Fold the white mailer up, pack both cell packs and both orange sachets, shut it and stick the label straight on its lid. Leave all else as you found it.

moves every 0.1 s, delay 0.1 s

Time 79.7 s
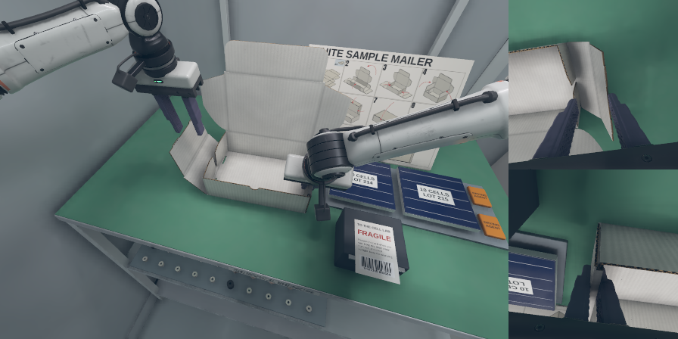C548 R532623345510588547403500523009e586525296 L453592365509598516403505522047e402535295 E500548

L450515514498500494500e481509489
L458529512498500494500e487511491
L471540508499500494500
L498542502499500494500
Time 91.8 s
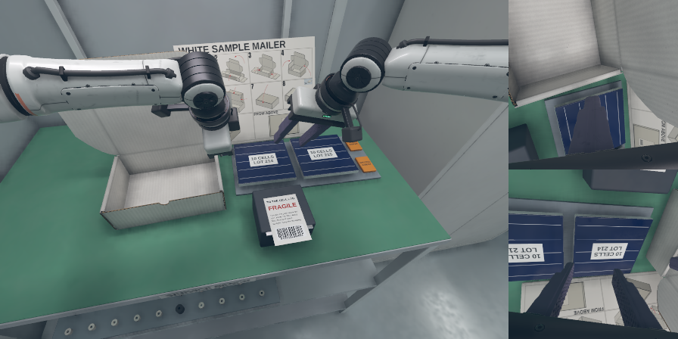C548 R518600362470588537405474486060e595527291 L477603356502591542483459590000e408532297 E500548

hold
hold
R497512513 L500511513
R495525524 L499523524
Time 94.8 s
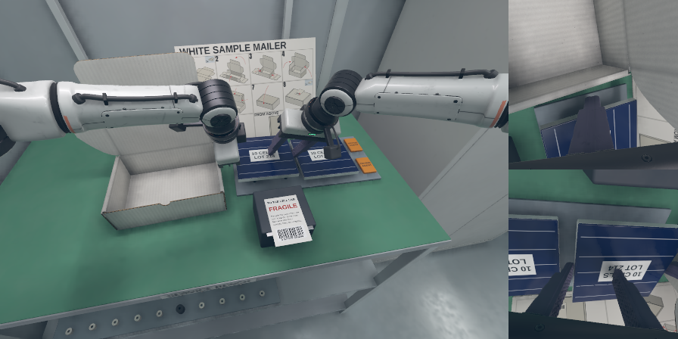C548 R516609363473589538404476487061e592532293 L480611358500591542483459590000e413536299 E500548

R496472479e512484491 L510473479
Re505495496
R492498499
hold
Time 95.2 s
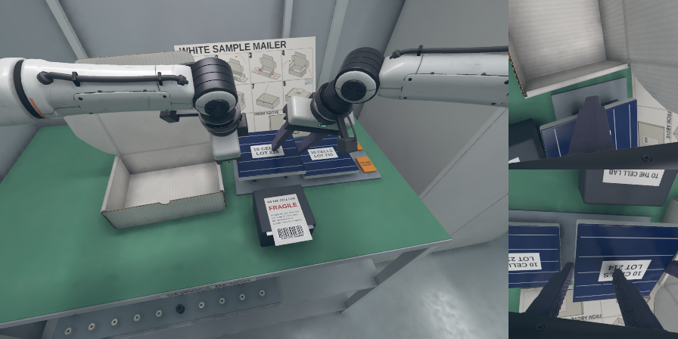C548 R516602358473589538404476487061e595527290 L481604353500591541483459590000e412532298 E500548

hold
R471497494500497503500 L485497494500500498500e481496493
R449498492500496503500 L464498490500498498500e463494485
R439497491500496502500 L454498488501498497500
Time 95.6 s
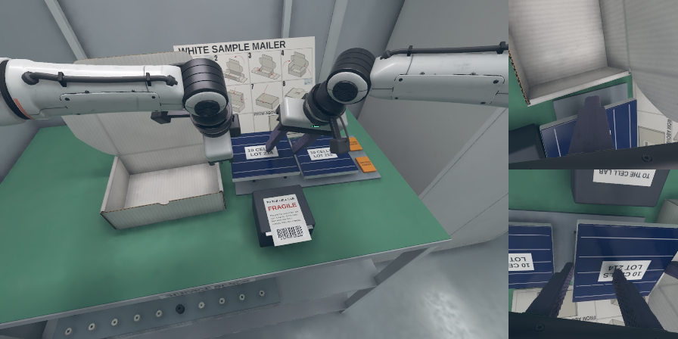C548 R510602357471589537404475485061e592527292 L474604351499591541482459589000e408532297 E500548

R439497490500496502500 L454499487500498498500
R441497490500495503500e461500513 L456498488500498498500
R442497490500495503500e459500511 L457499488500498498500
R444498490e461501508 L459499490
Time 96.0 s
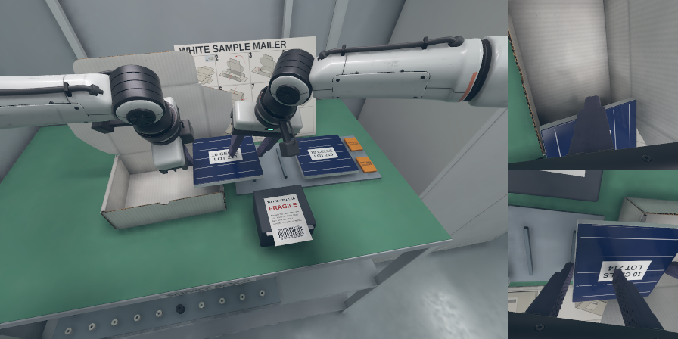C548 R487602353470589535405476480061e576527298 L452604346497591541477459588000e389531287 E500548

R448499490e463504506 L463500492
R452499490e465504504 L466500493
R452498490e464504502 L466499493
R451497490e463504500 L466498493
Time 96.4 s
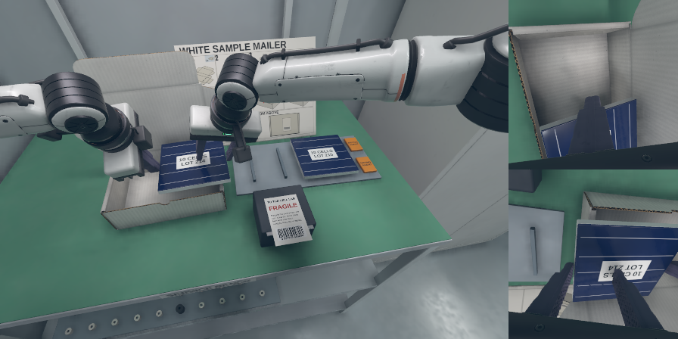C548 R468603350470589535405477479061e559527301 L433605342497591541476459588000e376532274 E500548

R453500491e465505498 L467501494
R463512493e472511498 L477514496
R474526495e480519499 L489527499
R484532497e488522500 L498533501
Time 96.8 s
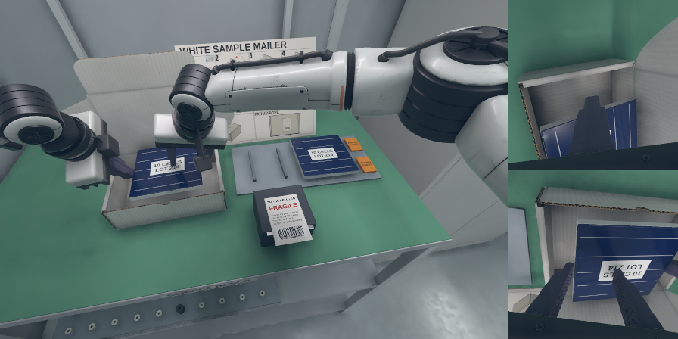C548 R453609348471589535405477479061e543532301 L418611340497591541476460588000e367536262 E500548

R490532498e494520500 L504532502
R492529499e495517500 L506529502
R492524500 L506524503
R492517501500499503500 L506518505501501498500
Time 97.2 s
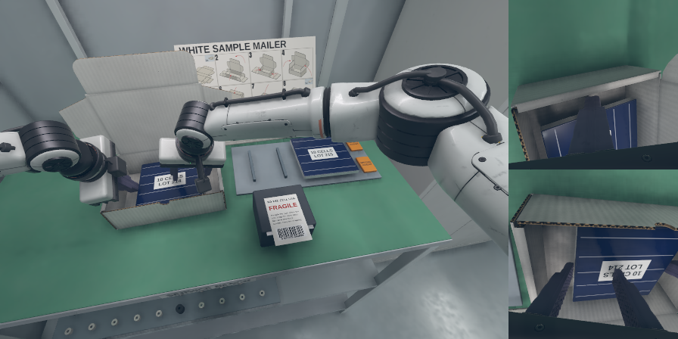C548 R452621349470589535405476479061e540539300 L417623341497591541476460588000e368539263 E500548

R492512501 L506512505e504502506
R492507500 L507507504e503499505
R493503499 L506503502
R496500498 L503500500
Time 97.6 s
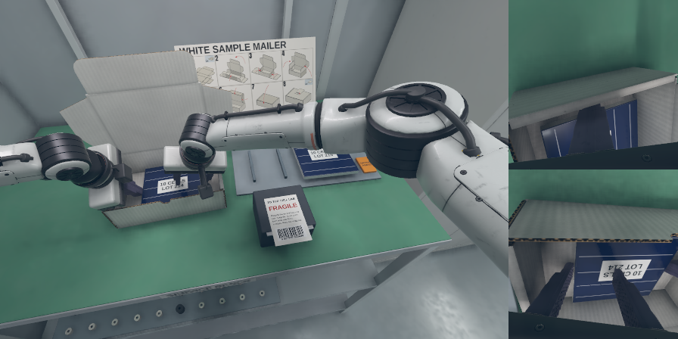C548 R452626350470589535405476479061e539542300 L417628342497591541476459588000e369541265 E500548

R500499498 L500500498
R502498498 L498498497
R504494497 L496494495
R505478495 L497478493
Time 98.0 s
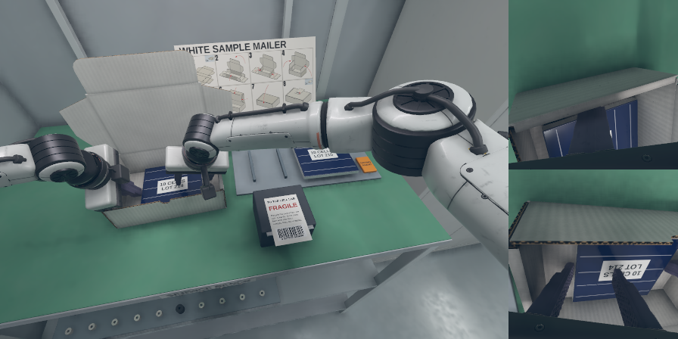C548 R453625349468588535406474478060e542541301 L416627341499591542476459588000e368540262 E500548

R505461491 L499461489
R506452484 L502452484
R506452480e515466499 L503453480
R504462485 L503462484
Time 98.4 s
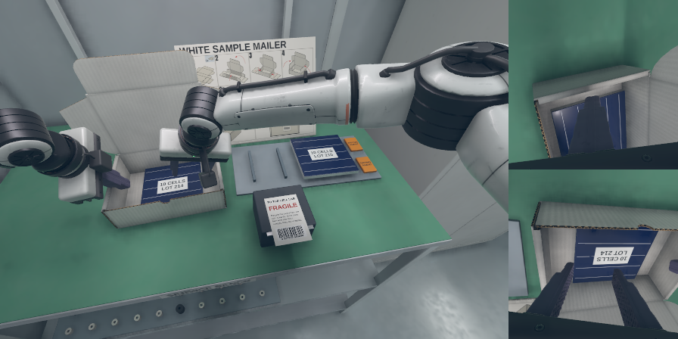C548 R455608344467588535406474478060e547533301 L416610336499591542476459588000e364537257 E500548

R502474491 L502474491
R501488496 L500488497
L500497500
hold
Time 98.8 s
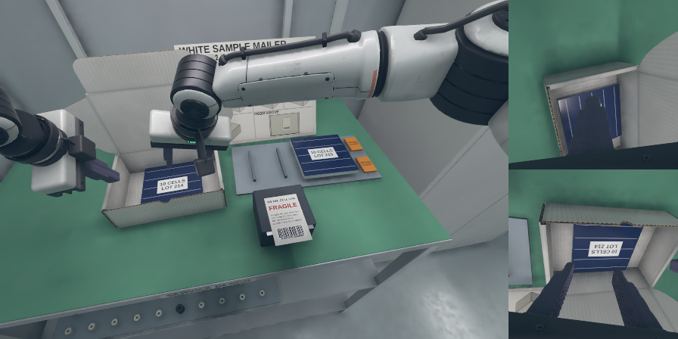C548 R456598341467588535406474478060e550524301 L417601332499591542476459588000e363534253 E500548

hold
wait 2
R520501507 L522501508500500499500e509493520
R540502514500501500500 L544501516500501498500
R549502517e541499499 L553501520500501498500
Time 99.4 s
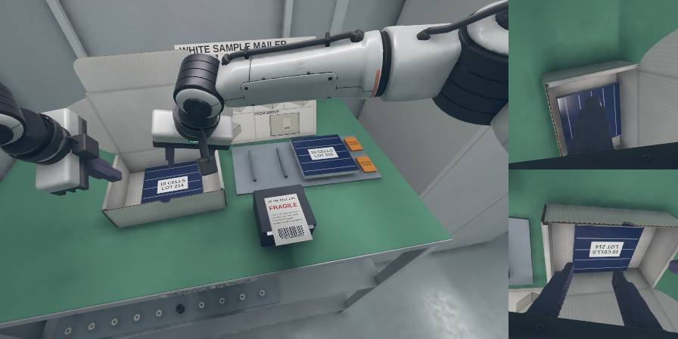C548 R462598343468588535406474478060e558524301 L424601335500591542476459588000e368532262 E500548

R548502516500501500500e541498496 L552502519501501498500
R546501515500501500500e539500494 L551501518501501497500
R546502515e536503493 L551501518501501497500
R547502516e535502491 L552502519501501497500
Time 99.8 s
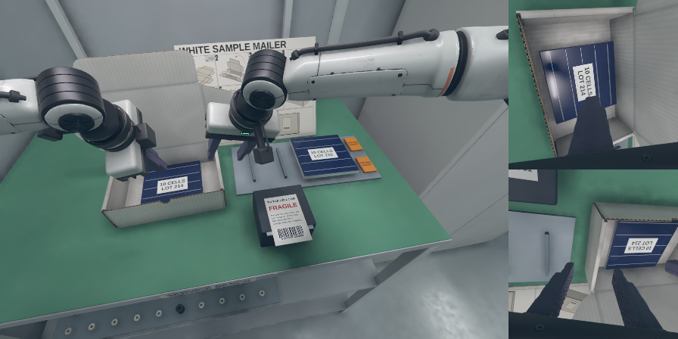C548 R480599349468588536406473480060e571524299 L444601342503591542476460588000e378531276 E500548

R547503515500501500500 L551502519501501497500
R547502515500502500500 L551501518501501497500
R547502515 L551501518501502497500
R547502516500501499500 L551501519
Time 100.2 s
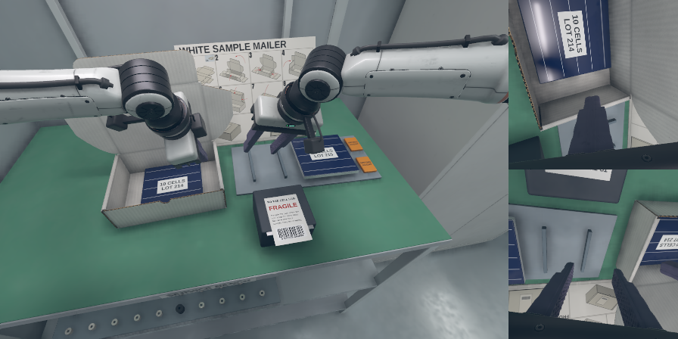C548 R501600356468588536406473481060e587526295 L467602350507590543475460588000e394531290 E500548

R546502516e524503487 L551502519501501497500
R546502516500501500500e522503487 L551502518501501497500
R546501516e521506487 L550501518502501497500
R547502516500501500500e518506488 L551501519502501497500
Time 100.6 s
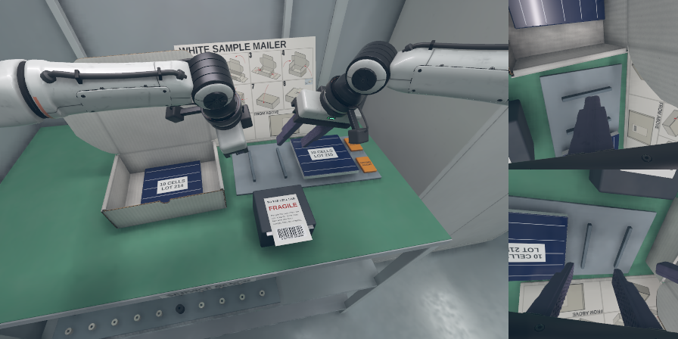C548 R522601363468588536405473482060e598529289 L490603358511590543475461589000e414534299 E500548

R547502515500502499500 L551502520501502497500
R547502515 L550506519501502497500
R546502516500501500500 L545513517
R545507515 L531529512502501498500e533517497
